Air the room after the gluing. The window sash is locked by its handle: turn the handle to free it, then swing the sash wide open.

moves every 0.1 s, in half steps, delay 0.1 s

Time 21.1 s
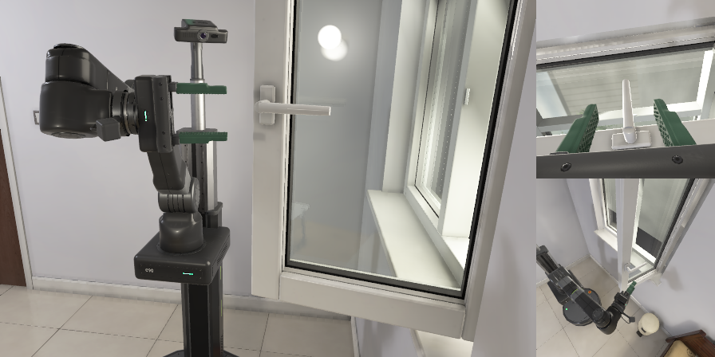C516 R486516408600499508500600504061e429521498

hold
hold
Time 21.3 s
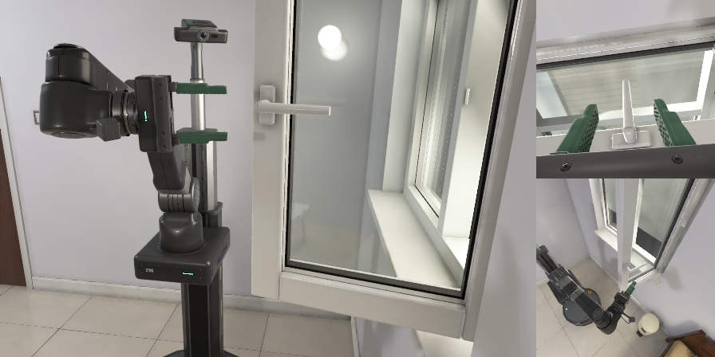C516 R486516408600499508500600504061e429521498

hold
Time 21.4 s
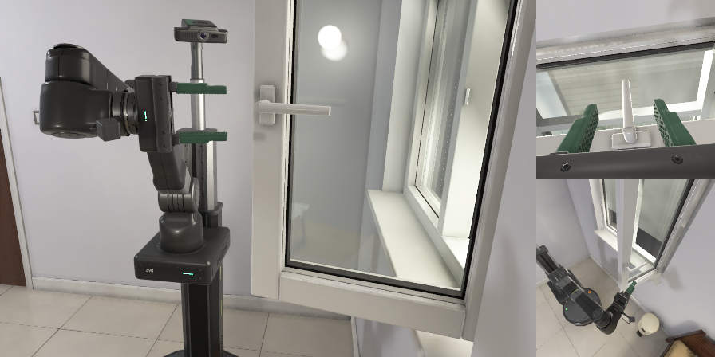C516 R486516408600499508500600504061e429521498

hold
hold
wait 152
done
